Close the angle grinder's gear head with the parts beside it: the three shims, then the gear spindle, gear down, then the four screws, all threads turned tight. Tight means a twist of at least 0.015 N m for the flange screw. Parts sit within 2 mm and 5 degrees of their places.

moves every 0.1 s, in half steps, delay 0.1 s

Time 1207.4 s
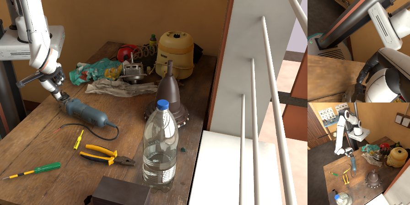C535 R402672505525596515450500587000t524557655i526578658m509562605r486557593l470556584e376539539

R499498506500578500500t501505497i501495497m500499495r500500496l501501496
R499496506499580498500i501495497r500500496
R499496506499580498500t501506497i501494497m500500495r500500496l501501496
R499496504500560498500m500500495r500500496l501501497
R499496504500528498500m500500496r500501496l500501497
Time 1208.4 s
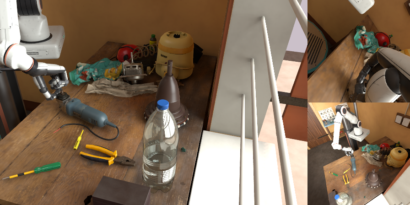C535 R402672505528596492527500596000t525556655i526577657m510561592r486558582l469559574e364532542

R500498502500478500500t500499500i500501500m500500503
R500498500500450500500t500498500i500502500r500500502
R500500498500430500500i500503500m500500501
R500500498500422500500m500500503r500500503l500500502
R502500499500420502500
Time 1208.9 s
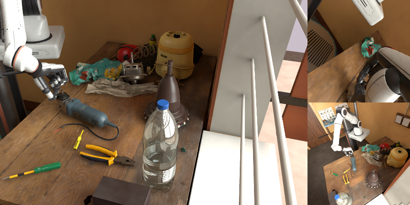C535 R402671505530595504487500599000t524554655i526580657m510561596r486557585l469558577e371537539

R502500499500418502500m499500503r500500503l500500502
R502500499500438502500m499500503r500500503l500500502
R502500500500470502500m500500503r500500503l500500502
Rm500500503r500500503l500500502
R500500502500500502500m500500503r500500503l500500502
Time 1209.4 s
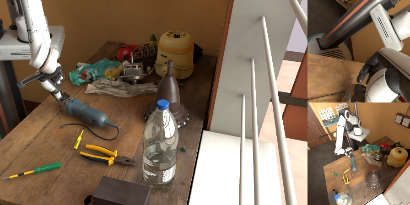C535 R402671505524595518439500579000t524554655i526581657m509561601r486557590l469558580e379539539

Rm500500503r499500503
Rt500499500m500501503l501499501
Rr500500501l501499501
R500500502
Rl500499501
hold
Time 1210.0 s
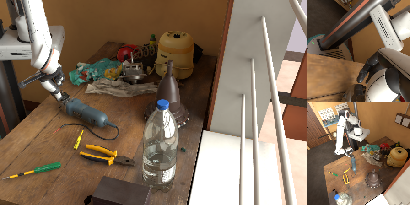C535 R402672505523596518439500580000t524553655i526581657m509562605r486557593l469556584e379540539

Rl501499501
hold
Rt500503500i500497500l501500501
R500498502500502500500t500505500i500494500l500500501
R500498502500508500500
R499500504500536500500t500504500i501496500
R499500504500564500500t500501498i501497497l500500499
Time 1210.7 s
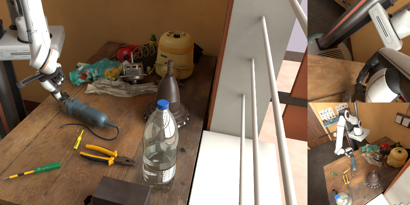C535 R402672505525596515450500587000t524556656i526577658m509562605r486557593l470556585e377539539

R499500504498576500500t501504497i501495496m500500497r500501497l500500497
R501498506498580500500t501505496i501494496m500500495r500500496l501501496
R501496506500578498500r500500496l501501496
R499496504500572498500m500500495r500500496l501501496
R500496502499546498500m500500496r500500496l501501497
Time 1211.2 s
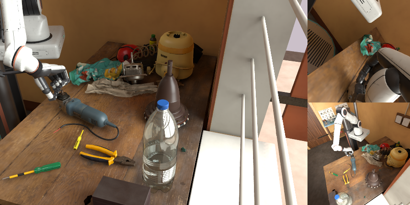C535 R402672505527596495520500598000t525556655i527577657m509562599r486557588l470557579e366533541

R500496502499516498500m500500496r500501496l500501497
Rm500500496r499501496l500501497
Rm500500496r499501496l500501497
Rt500504498i500497498m500500496r500501496l500501497
Rt500502499i500498499m500501497r500502498
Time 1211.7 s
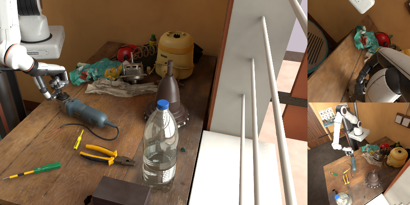C535 R402672505528596492527500596000t525555655i527577657m509562592r486558582l469559574e364532542

Rm500501500r500502500l500500501
R500494500t500503498m500500502r499501502l501499502
Rm500500503l501499502
hold
hold
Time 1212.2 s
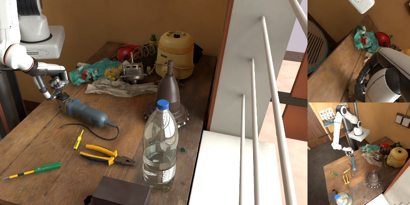C535 R402672504528596492527500596000t525555655i526577657m509563594r485560583l469558576e364532542

R500498502500498500500t500502499i500499499
R500498502500492500500t499500500i500499500m500500499
R500496502500464500500t500499500i500501500
R500498500500436500500t500498500i500502500
R500500498500422500500t501498500i500503500
R500502498500420502500t500499500m500500503r500499502l500499502
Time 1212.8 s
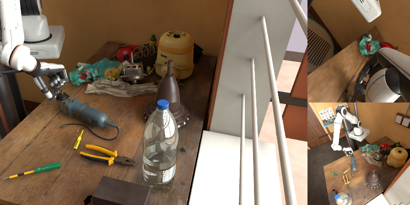C535 R402671505530595502494500600000t525554655i526578657m509563593r485560583l469558576e370536539

R500502498500420502500r500498506l500500504
R502502499500426502500m500500503r500498507l500500504
R502500500501454504500m500500503r500499506l500500504
Rm499500503
R500500502500498502500m499500503r500500503l501500502
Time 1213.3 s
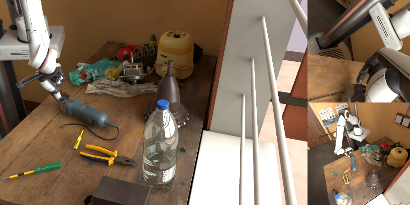C535 R402671505523596518440500580000t525553655i526580657m509562597r486557591l469557581e379540539

Rt499500499m500500503l501499501
Rt500503500i500497500m500499507l501498503
R499498504500502500500t500505500i500494500
R499498504500508500500
R499500504500536500500t499501499i500499499
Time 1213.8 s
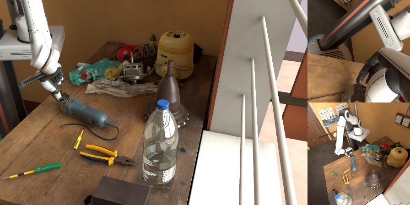C535 R402671505523596518441500580000t525555655i526577658m509561605r486557594l469555585e379540539

R499500504498564500500t500502498i501497497m500501499r500500499l501500499
R499500504498576500500t500504497i501495496m500500496r500500496l501501496
R499498506500580500500t501506497i501493497m500500495
R499496506500580498500i501494497m500500495r500500496l501501496
R499496504499576498500m500500495r500500496l501501496
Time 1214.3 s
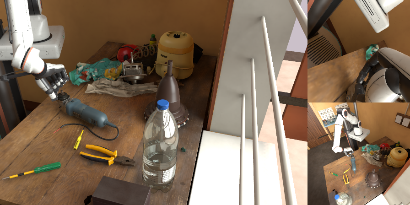C535 R402672505528596501499500600000t524555655i526577657m509561601r486557590l470556581e368534540

R500498502499546498500m500500496r500501496
Rm500500496r500501496l500501497
R500498502500502498500m500500496r500501496l500501497
Rt501505497i500496498m500500496r500501496l500501497
Rt501503499i500498499
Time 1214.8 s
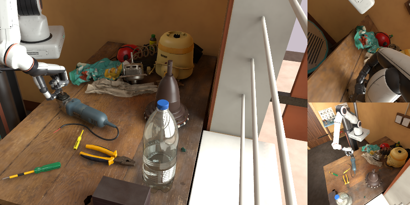C535 R402672504528596492527500596000t524555655i526576657m509562594r486558584l469558575e364532542

R500498502500498500500t500501500i500499500m500500501r500500501l500500501
R500498502500490500500t500499500i500501500m500500503r500499503
R500498500500466500500t500498500
R499498498500440500500t500497500i500502500r500500501
R500500498500426500500t500499500i500503500m500500503r500500503l501498503
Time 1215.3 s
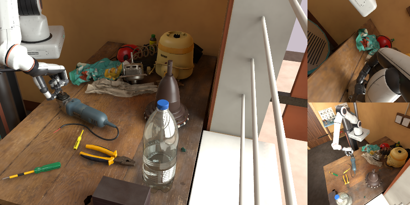C535 R402671505529596498509500600000t524554655i526578657m509562595r486558585l469558576e368535540

R500502498500424502500m500500507l501498505
R502500499500424502500m500500507r500500503l500498505
R502500499500430502500m499500506r500500503l500499505
R502500500500456502500r500500503l500500503
R502500500500484502500m500501502r500500503l501500502
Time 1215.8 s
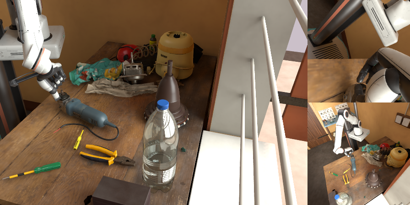C535 R402671505525595516445500584000t524553655i526581657m509561603r486557590l469555583e378539539

Rr500500503l501500501
hold
Rm500500501
hold
R500500502
Rr499500501
R499500504
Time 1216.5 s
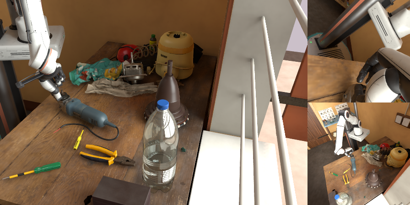C535 R402672505524596517443500582000t524553655i526581657m509562605r486557593l470555584e378540539

hold
hold
hold
R500498500500502500500t500505500i500494500
R500498502500508500500
R499500504500534500500t500505499i500494499
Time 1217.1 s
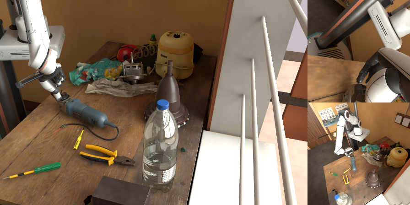C535 R402672505524596516445500584000t524556655i526577658m509562605r486557594l470555584e378539539

R499500504500560500500t500501498i500498498
R499500506500572500500t501503497i501496497m500500497r500500497l500500498
R499498506498576500500t501506496i501494496m500499495r500500496l501500496
R499498506498576500500t501506497r500500496l501501496
R499498504500570498500m500500495r500500496l501501496
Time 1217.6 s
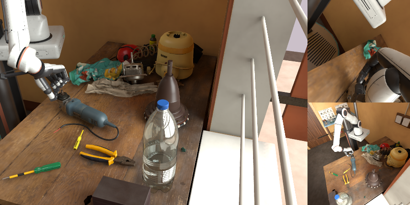C535 R402672505528596498508500600000t524555654i526577657m509561601r486557590l470556581e368534540

R500496502500544498500m500500495r500501496l501501496
Rm500500496r500501496
Rm500500496r500501496l500501497
Rt501504498i501497499m500500496r500501496l500501497
Rt500503498i500498499m500501497
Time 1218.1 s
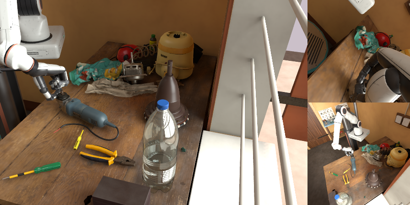C535 R402672505528596493527500596000t525555655i526577657m510561594r486558583l470558575e365532542

Rm500502499r499502499
Rm500501501l500500501
R500496502r500501501
hold
hold
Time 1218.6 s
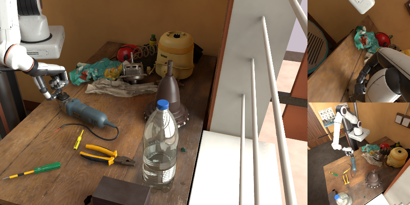C535 R402672504528596493527500596000t524555655i526577657m510563593r486560583l469558575e365532542

Rm499500502r500500501l501500501
hold
Rt500502499m500500501
Rt500501500i500499500m501500499r500500499l500500499
R498496501500494500500t500499500i500501500
R498498500500468500500t500499500i500502500
R500500500500442500500t500498500i500503500
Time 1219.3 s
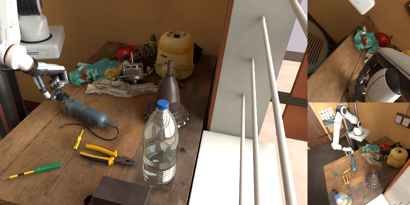C535 R402671504528596494522500598000t524555655i526577657m510562594r486559583l469558575e366533541

R502500499500430500500m499500503r500499503l501498503
R500500498500428500500m499499507r500500505l501497504
R500502498500426502500m499500507r500500505l501497504
R502502500500432502500m500500507r499501504l501499503
R502500500500458502500m500500503r500500503l500500503
